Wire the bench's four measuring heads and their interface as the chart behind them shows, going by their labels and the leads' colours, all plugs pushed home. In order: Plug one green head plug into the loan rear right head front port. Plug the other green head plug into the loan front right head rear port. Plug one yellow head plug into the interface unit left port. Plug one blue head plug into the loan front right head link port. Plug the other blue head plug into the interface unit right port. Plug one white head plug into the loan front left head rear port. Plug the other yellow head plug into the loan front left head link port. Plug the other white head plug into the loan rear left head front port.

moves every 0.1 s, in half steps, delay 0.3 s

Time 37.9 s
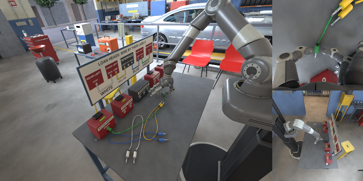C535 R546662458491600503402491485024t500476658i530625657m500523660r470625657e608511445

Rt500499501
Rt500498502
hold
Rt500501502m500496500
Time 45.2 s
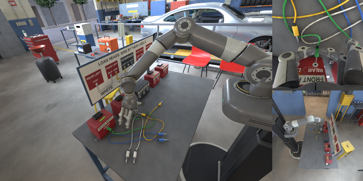C535 R478657396499600494445494417008t500482657i530597676m500513660r470595676e558531422

R488500508e496516506
R486500509e496510499
R486500509
R486500509
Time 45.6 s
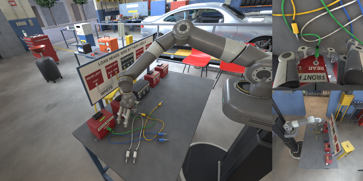C535 R476657398500600493443494418008t500482657i530597676m500513660r470595676e557534422

R488500508
hold
Rm500484492
hold
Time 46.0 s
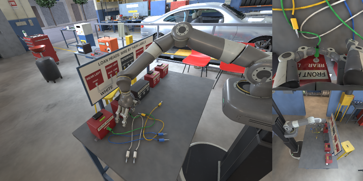C535 R473657400500600493443494418008t500482657i530597676m500513660r470595676e556537422

hold
R498500501t500509495m500488494
R500500500501500502500t500503498m500496498
Rt500499500m500501500
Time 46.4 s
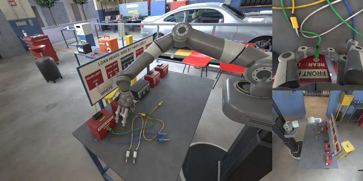C535 R473657400500600493443494418008t500482657i530597676m500513660r470595676e556537422

R500500500501500502500t500498500m500502500
R500500500501500502500t500496500m500503500
R500500500503500503500t500495500m500504500
R504502499511496513500t500494500i500513492m500507500r500514492
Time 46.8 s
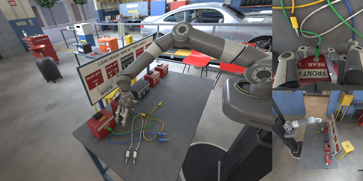C535 R473657400499600493443494418009t500481657i530597676m500514660r470595676e556536422

R509504495517492524500t500497501i500517490r500517491
R513502493518492528500i500516490m500503500r500517490
R511502494518492528500i500516489r500516489
R509504495518492528500t500501500i500512491r500513490
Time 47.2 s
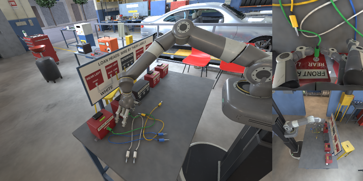C535 R473657400492600499445495417020t500476657i530603673m500519660r470601673e557533421

R510504492516492526500i500509493r500510492
R508502493510494518500
hold
R501500502i500501499r500501499
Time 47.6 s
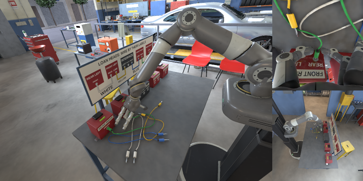C535 R475658399471595511451495413022t500476658i530622659m500521660r470621660e559521415

hold
hold
hold
Rt500505500m500495500
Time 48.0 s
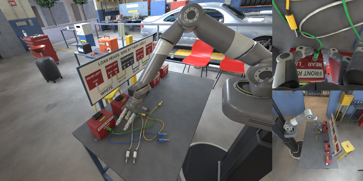C535 R475658399466593513453495412022t500476658i530624658m500521660r470624658e559517409

hold
Rm500495500
Rt500504500m500495500
Rm500495500
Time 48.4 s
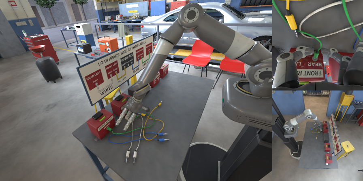C535 R475658399466593514453496412018t500478658i530624657m500519660r470624657e559517409

Rt500503500m500495500
Rt500499500m500494500
Rm500494499
Rm500494499
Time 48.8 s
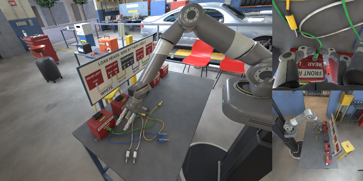C535 R475658399466593514453496412009t500482658i530625657m500514661r470624657e559517409

Rm500493499
hold
Rt500503499m500496498
Rt500506497i500497503m500493495r500496504
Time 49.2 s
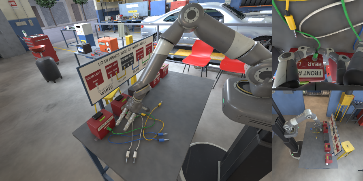C535 R475658398466593514453496412006t500481658i530625657m500510661r470624657e559517409

Rt500508496i500493506m500490493r500493506
Rt500508497i500493506r500493506
Rt500507497i500492506r500492506
Ri500492506r500492506
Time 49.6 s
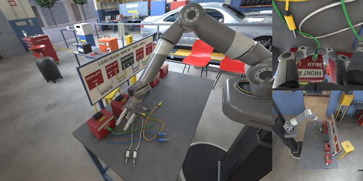C535 R475658398466593514453496412004t500481658i530623658m500508661r470623659e558517409

R497500503500498500500i500492506r500492506
R495500504i500492505r500492505
R492500507i500492505r500492505
R486500509i500494504r500494504
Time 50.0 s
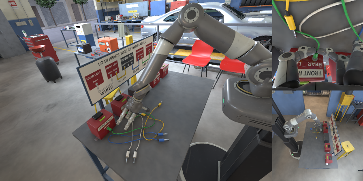C535 R475658399466593514453496412002t500482658i530615665m500508660r470614665e558517409

R481500513i500493504r500493504
R480500516
R477498519i500498501r500498501
R473498520i500498501r500498501
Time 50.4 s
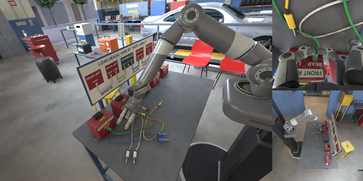C535 R475658399466593514453496412002t500483658i530605672m500508660r470605672e558518409

R471500521
R479500518
hold
R486498514i500498501r500499500
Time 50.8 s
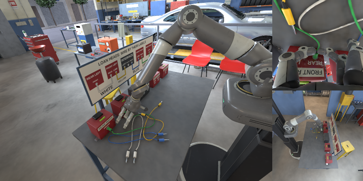C535 R472658401466593514453496412003t500483657i530601674m500509660r470600674e558519410

R492498507
R497498503r500498500
R499500504r500497501
R498500505
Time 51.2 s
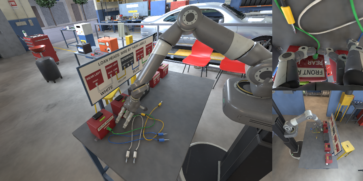C535 R472658401466593514453496412003t500483657i530599675m500509659r470599675e558520410

hold
hold
R499500503m500490495
R498500501t500502499i500509495m500497498r500509495
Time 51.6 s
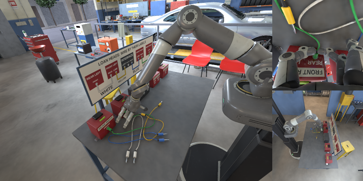C535 R472658401466593514453496412003t500483657i530598675m500509660r470596676e558519410

R498498501t500496500i500520487m500508499r500517491
R500496500t500492501i500519487m500513500r500526483
R501486497t500492501i500515489m500513500r500519487
R507474495t500494500i500511491r500513490e513486508
R516462492497498499500t500498500m500503501
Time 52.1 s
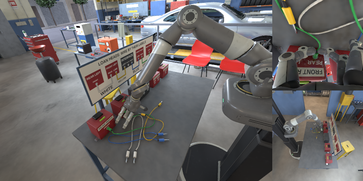C535 R472658401466593514453496412005t500482658i530606671m500511660r470604672e558519410

R526454495497496497500
R540448501495490491500
R555450506491484486500
R569468516490482482500
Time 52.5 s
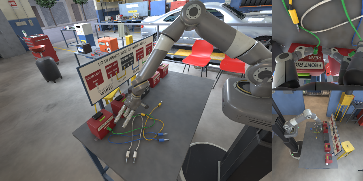C535 R474651399466593512455495411025t500475658i530624658m500523660r470625657e561515411

R577494519488480477500
R568520518488480472500
R555540517489484474500
R538548512491490480500
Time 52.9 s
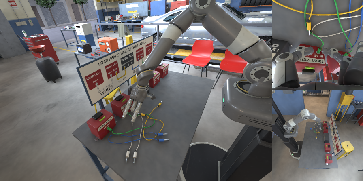C535 R488642401475597503465494407024t500475658i530625657m500523661r470625657e573508419

R525544506493494486500
R513526502497496491500
hold
hold
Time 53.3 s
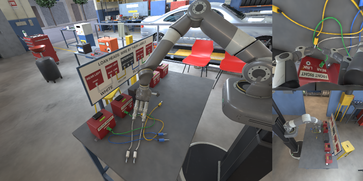C535 R499651404491599494474492404024t500475658i530625657m500523661r470625657e576515430

R507514489500508500500e496504499
R513528476501518502500e489506493
R515536469501522502500e482504485
R513538470500520500500e476504481
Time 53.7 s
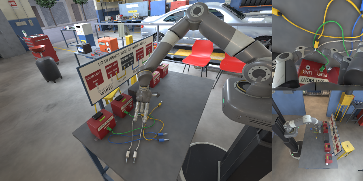C535 R500653404494600493474492404024t500475658i530625657m500523661r470625657e575518431

R508536480500514500500
R505534490
R503528497
R501518502
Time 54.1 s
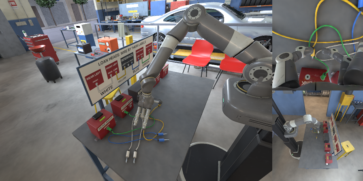C535 R503661398493600495460492409024t500475658i530625657m500523661r470625657e571520429

R503510509498498501500
R506508517498496501500
R507508525500492500500
R506504528500488500500t500496503
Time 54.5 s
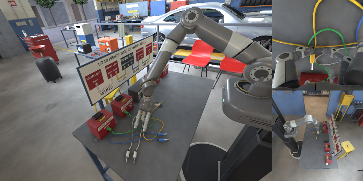C535 R504666398492600495459492409023t500477656i530625657m500523661r470625657e568522427

R495504523498486501500
R485504518498486501500t500495504
R479504514500488500500t500494504
R480504509500492500500
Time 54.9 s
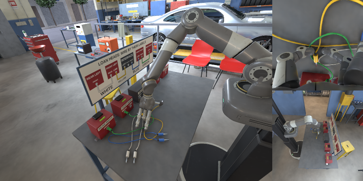C535 R504666402492600494464492407021t500478656i530625657m500523661r470625657e570523430

R486506503498494501500t500494504
R494508500
hold
R498510501
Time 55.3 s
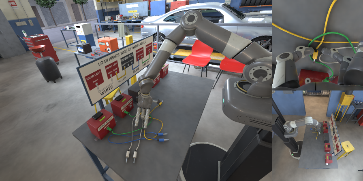C535 R501666404493600494472492404024t500476657i530625657m500523661r470625657e570526432

hold
hold
R498508505
R494508508
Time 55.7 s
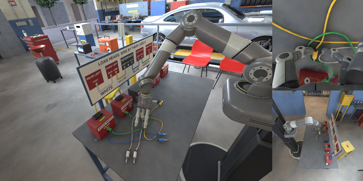C535 R501666404493600494473492404024t500475657i530625657m500523661r470625657e570526432

R491508510
R491508510t500496504
R494508506
hold
hold
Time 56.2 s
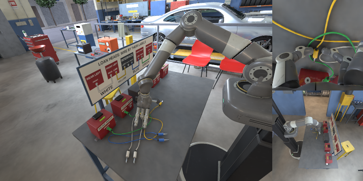C535 R500666405493600494473492404024t500475657i530625657m500523661r470625657e570526432

R495506504t500503501m500494499
R493504505t500504500
Rt500504500
Rt500503500m500495500
Rt500502501m500496501
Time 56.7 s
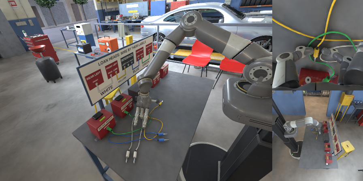C535 R499666405493600494473492404024t500476658i530625657m500523661r470625657e570527432

Rt500503501m500496501
Rt500499501m500499500
R499504498t500504498i500497503m500492496r500498502
Rt500508496i500493506m500486492r500494505
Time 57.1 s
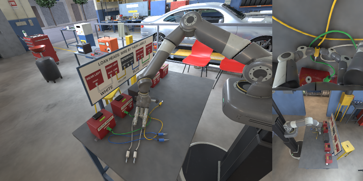C535 R499666406493600494473492404012t500480657i530625657m500515660r470625657e570527433

Rt500511494m500482489r500491507
Rt500509496i500492506m500486492r500492507
Rt500506497i500492506m500490495r500492506
Rt500507498i500492506m500489495r500492506
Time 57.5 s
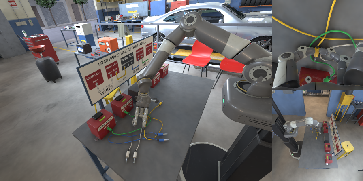C535 R498666406493600493473492404009t500481657i530622659m500513660r470623659e570527433

Rt500505498i500492505m500491496r500495503
Rt500503499i500495503m500495498
Ri500498501r500501499
Ri500501499r500503498
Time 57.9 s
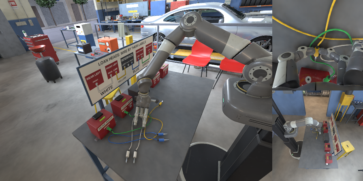C535 R498666406493600493473492404008t500481657i530614666m500513660r470612667e570527433

Ri500502499r500503498
Ri500502499r500503498
hold
hold
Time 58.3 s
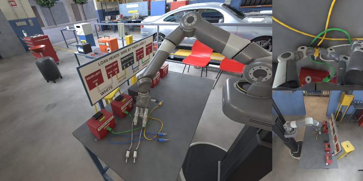C535 R498666406493599493473491404009t500481657i530612667m500513660r470611668e570527433

R502498499i500501499r500502499
R506494498
R509496497
R509494497r500503498
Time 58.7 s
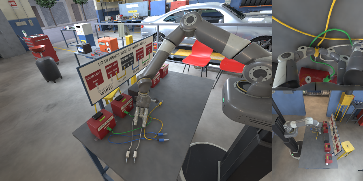C535 R498666406493599493473491404009t500481657i530614666m500513660r470614666e570527433

R511480496r500504497
R514466497
R517450505503504503500e532458499
R519438517505508507500
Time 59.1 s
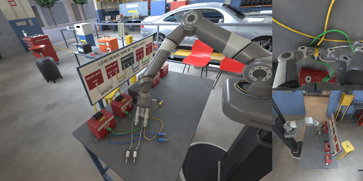C535 R500664405493599493474491404009t500481657i530615665m500513660r470617664e571526433

R519430536506514511500
R519428553508518512500
R519442572506520506500
R519464583502522499500
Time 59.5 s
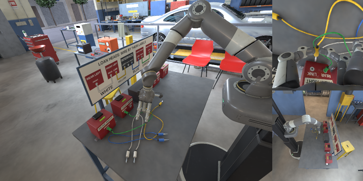C535 R504652408488599496470493405009t500481657i530615665m500513660r470619662e578516432

R515502586495520491500
R510534577493516486500
R503552556493512486500
R497556535494508489500t500504499i500499501m500494497r500499501
